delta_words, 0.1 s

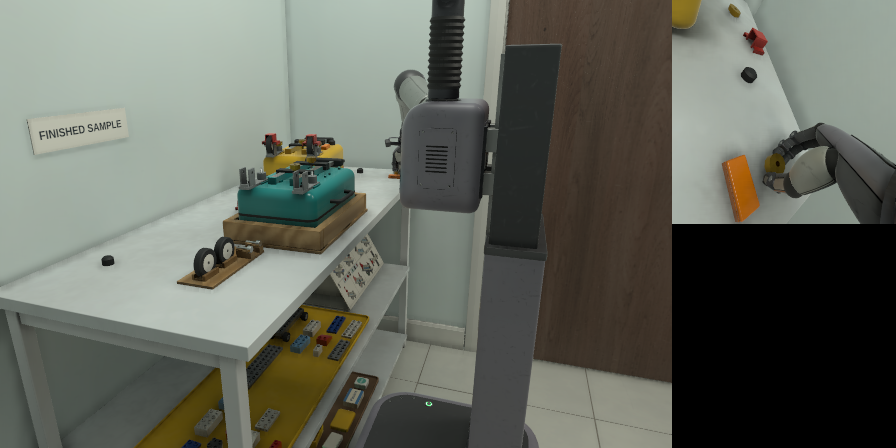R 224 380 1773, 0 100 0, -18 0 98, 20, tips 12 22 105, 20 56 106, 5 54 106, -9 34 55. Base. Camera 1153, 0 31 95, 100 1 0

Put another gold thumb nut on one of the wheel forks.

R right 0 close 15t501505499i499497499m500499499r500500500 B500500500
